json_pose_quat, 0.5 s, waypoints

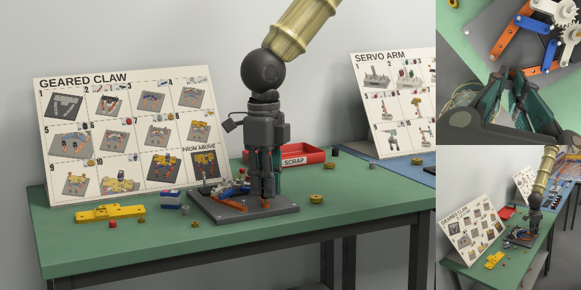R 715 -63 817, 0 0 -100, 16 -99 0, 13. Base. Camera 55 869 1188, 62 -74 -24, -77 -63 -4
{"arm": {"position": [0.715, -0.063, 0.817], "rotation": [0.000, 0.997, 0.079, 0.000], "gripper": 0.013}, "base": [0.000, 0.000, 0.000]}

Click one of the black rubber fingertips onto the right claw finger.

{"arm": {"position": [0.715, -0.064, 0.805], "gripper": 0.000}}
